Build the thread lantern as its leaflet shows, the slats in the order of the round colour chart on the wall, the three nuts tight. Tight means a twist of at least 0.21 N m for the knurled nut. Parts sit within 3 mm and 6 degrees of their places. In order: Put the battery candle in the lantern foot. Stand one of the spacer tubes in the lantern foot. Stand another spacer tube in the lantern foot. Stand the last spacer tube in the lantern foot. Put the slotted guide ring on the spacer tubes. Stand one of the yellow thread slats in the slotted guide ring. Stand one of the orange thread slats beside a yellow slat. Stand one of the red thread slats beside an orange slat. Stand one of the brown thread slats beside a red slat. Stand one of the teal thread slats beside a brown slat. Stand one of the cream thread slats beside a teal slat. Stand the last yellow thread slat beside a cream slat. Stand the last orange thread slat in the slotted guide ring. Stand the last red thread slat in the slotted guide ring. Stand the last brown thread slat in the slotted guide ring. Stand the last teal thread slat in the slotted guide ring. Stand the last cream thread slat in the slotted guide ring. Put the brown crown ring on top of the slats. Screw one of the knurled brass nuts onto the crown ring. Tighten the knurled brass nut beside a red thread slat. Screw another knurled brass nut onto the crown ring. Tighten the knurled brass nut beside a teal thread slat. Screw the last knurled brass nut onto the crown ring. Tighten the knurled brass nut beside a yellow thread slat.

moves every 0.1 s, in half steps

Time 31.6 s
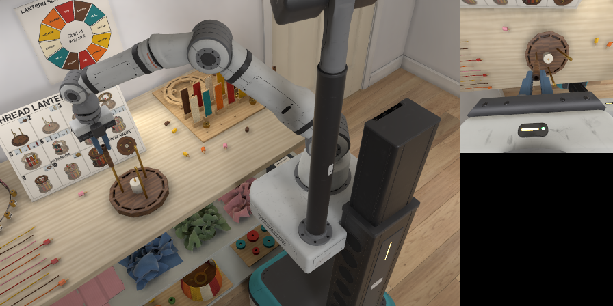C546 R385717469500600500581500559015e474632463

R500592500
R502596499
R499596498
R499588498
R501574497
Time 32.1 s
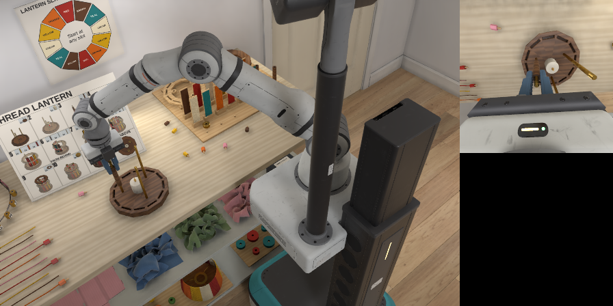C546 R385740469500600500581500559015e467639463

R500552500
R502532499
R500514500
hold
hold
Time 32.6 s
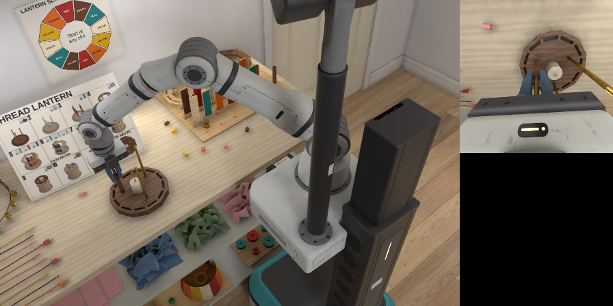C546 R385747469500600500581500559015e465642464

R500504500500500500516
hold
hold
hold
R502498499
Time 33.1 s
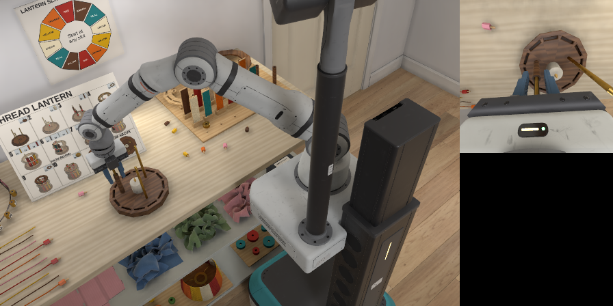C546 R385748469500600500581500559031e465642464

hold
R500490500
R500474500
R500448500
R500418500
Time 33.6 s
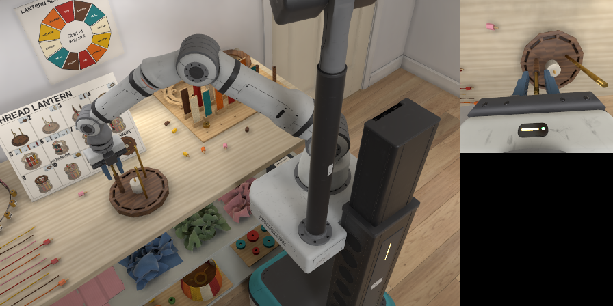C546 R385741469499600500581500559031e466640463

R502402504
R506406508
R524426528
R546446555
R565462579
